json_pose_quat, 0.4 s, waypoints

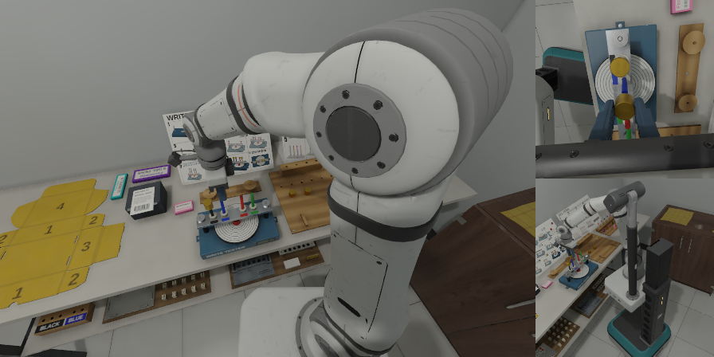R 380 281 1075, 0 0 -100, 96 26 0, 25. Base. Camera 3 149 1544, 68 0 -74, 0 -100 0
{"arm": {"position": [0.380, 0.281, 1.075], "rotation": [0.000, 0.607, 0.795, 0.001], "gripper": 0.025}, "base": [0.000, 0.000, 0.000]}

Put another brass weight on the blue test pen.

{"arm": {"position": [0.377, 0.290, 1.055], "gripper": 0.017}}
